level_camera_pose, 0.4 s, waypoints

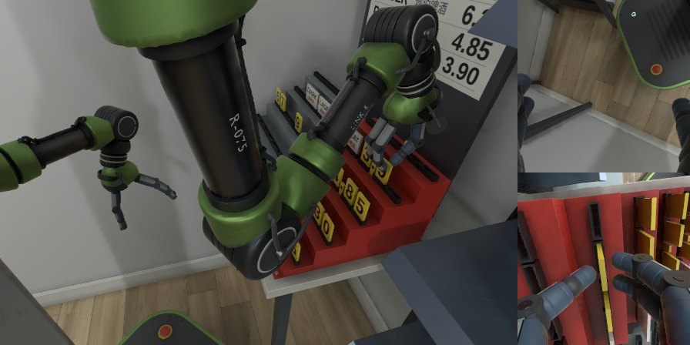R 253 340 469, -8 100 -3, -97 -8 -25, 14, tips 0 -16 145, 12 15 147, -12 15 146. L -290 577 565, 44 89 -13, -82 34 -46, 126, tips 0 75 145, 12 -74 147, -12 -74 147. Base. Camera 549, 1 62 78, 100 -1 0
R563585367492600497403492475014t500500500i500500500m500500500 L427644391544589487418534454126t500500500i500500500m500500500 B500500500

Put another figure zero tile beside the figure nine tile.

R551579382492600498403491475016t500499500i500501500m500501500
